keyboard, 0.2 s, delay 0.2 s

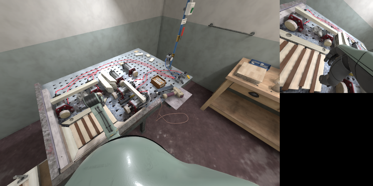R -322 671 383, 5 99 -12, -39 13 91, 55, tips 19 19 148, 30 93 150, 8 93 150, -13 49 80. Base. Head -15 50. Camera 1651, 0 77 64, 100 0 0

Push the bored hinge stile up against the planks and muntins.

> s1 B 49 2 3.9
